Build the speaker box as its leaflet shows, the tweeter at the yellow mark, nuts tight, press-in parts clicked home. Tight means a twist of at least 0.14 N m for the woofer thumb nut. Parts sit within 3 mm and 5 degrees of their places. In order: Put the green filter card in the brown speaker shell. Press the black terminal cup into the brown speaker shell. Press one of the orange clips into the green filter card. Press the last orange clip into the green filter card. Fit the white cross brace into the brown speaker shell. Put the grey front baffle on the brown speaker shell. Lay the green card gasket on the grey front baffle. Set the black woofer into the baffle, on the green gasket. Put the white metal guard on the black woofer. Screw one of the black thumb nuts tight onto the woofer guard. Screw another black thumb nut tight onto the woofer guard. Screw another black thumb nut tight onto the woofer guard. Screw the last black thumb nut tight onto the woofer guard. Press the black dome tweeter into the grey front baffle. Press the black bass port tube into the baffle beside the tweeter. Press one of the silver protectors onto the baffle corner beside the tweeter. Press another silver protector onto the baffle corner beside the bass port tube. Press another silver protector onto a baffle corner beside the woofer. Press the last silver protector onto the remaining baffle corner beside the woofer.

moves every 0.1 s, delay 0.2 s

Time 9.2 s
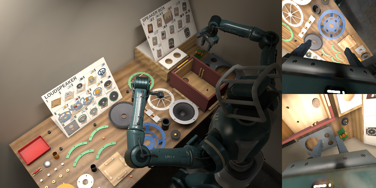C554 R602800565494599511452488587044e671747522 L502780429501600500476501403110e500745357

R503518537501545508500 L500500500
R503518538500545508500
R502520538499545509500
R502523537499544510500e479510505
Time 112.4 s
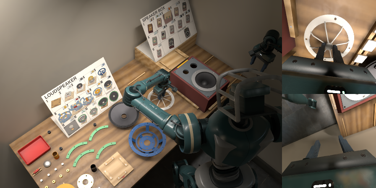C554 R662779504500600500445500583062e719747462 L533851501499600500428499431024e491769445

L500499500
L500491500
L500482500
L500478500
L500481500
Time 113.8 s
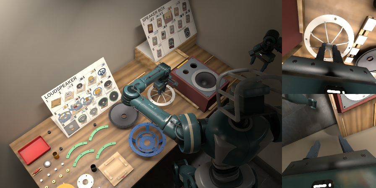C554 R662779504500600500445500583062e719748462 L533834501499600500428500431024e490760442

L521455503
L534464506
L543475508e525485522
L549486508e530487525
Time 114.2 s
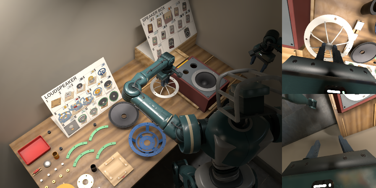C554 R662779504500600500444500583062e719748462 L540814502499600500428500430024e494753445

L551494508e533491526
L552499509e535495525
L552500509e538496524
L552500509e539498522
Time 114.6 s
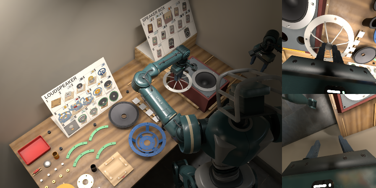C554 R662779504500600500445500583062e719747462 L561808506499600500428499430024e509748457

L552500509e541500520
L552500509e544501518
L550500508e543501514
L542500506e537501510
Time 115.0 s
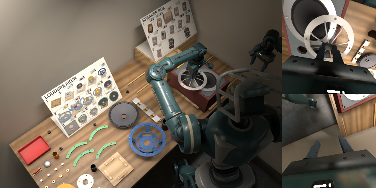C554 R662779504500600500445500583062e719747462 L581808510499600500428499430024e522748464

L530500505
L515499503
hold
L499500500500500499500
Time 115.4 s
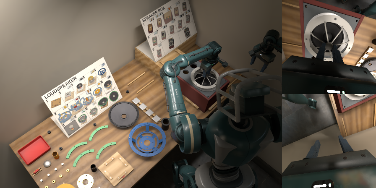C554 R662779504500600500445500583062e719748462 L599809513499600500428499430024e538749469

L499500500
L500501500
L500507500
L499514500
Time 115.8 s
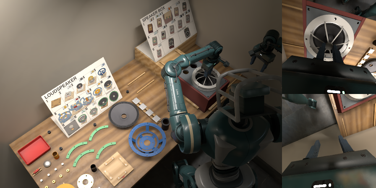C554 R662779504500600500444500583062e719748462 L600809514500600500428500430024e539749470

L499515501
L500512501
L500507500
hold
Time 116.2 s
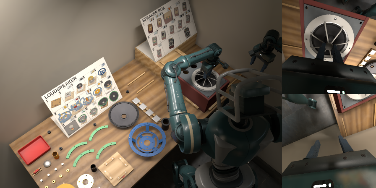C554 R662779504500600500445500583062e719748462 L599814514500600500428500430024e539752470

hold
hold
L500500500500500500513
hold
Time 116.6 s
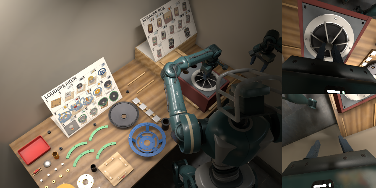C554 R662779504500600500445500583062e719748462 L599815514500600500428500430024e538752470

hold
hold
L500498500500500500495
L497487500
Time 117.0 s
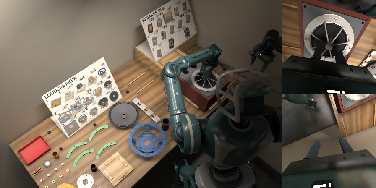C554 R662779504500600500445500583062e719748462 L599815514500600500428500430037e538752470

L491476500500498500500
L474480500500494500500e479487492
L456492501500490500500e466491489
L446498502500488500500
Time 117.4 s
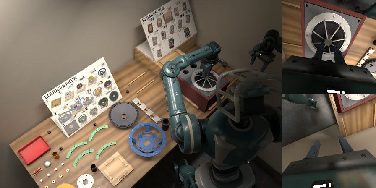C554 R662779504500600500445500583062e719747462 L594808514500600500431500428032e534749469

L445500501500487500500
L446500501500487500500
L445500502500487500500e465500482
L445500502500488500500e468500481
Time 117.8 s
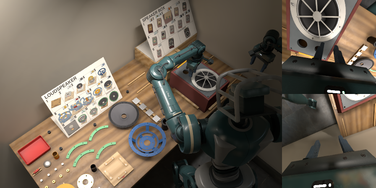C554 R662779504500600500444500583062e719748462 L574808514500600500444500417032e521748464

L446500501500488500500e470502481
L446500501499488500500e472503480
L447500501499488500500
L446500502500487500500
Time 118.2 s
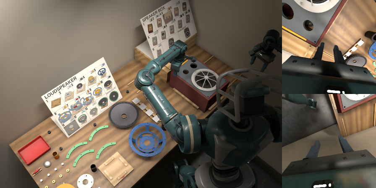C554 R662779504500600500445500583062e719747462 L548808514501600500462500408032e503749453

L446500502500487501500
L445500502500488501500
L446500502500488500500e486502485
L446500501500488500500
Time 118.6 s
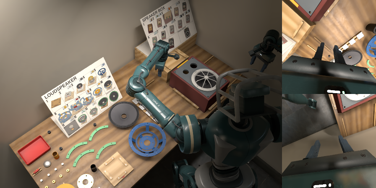C554 R662779504500600500445500583062e719748462 L524808514500600500480500402032e494752445

L446500501500488500500
L446501501500488500500
L446500502500487500500
L447500502500487501500e498502498
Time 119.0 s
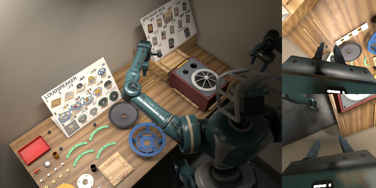C554 R662779504500600500445500583062e719748462 L503808514501600500496500400032e491753441

L450505502500488501500e500503501
L465522502500492500500e500509502
L482542501500496500500
L494552501
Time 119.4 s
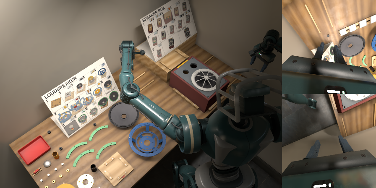C554 R662779504500600500444500583062e719747462 L481809515500600500514500401032e489755440

L499553501
L501553501
L501552501
L500543500e503517506
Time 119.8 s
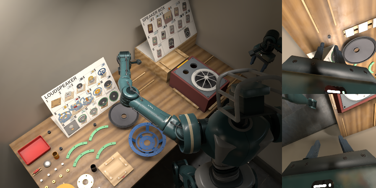C554 R662779504500600500445500583062e719748462 L479834515500600500516500401032e488766442

L500531500e503511505
L500516500
L500505500
hold
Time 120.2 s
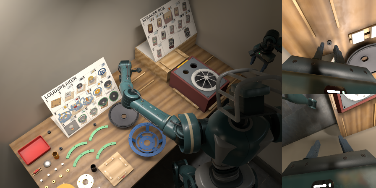C554 R662779504500600500444500583062e719747462 L479848515500600500516499401032e490771444

hold
L499506499500489500500
L499513498500479500500
L500518499500483500500
L500518500500493500469
